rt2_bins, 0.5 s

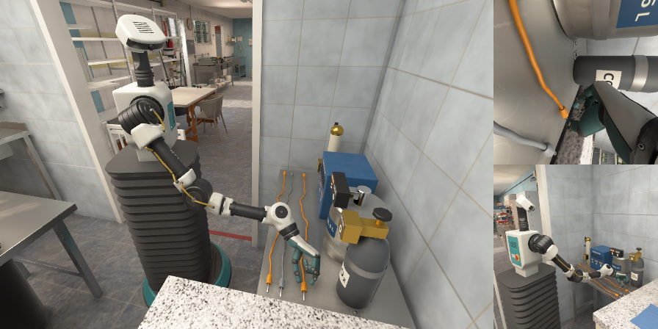R 555 -513 37, -19 -69 -69, 97 -26 0, 14, tips 15 26 124, 15 66 125, 6 44 75, -10 40 66, -21 39 60. Base. Camera 346 -941 711, 4 87 -49, 100 -6 -1

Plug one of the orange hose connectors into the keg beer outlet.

0 126 128 109 128 128 126 218 128 128 128 128 128 128 128 128 128 128 128 128 128 128 128 128 128 128
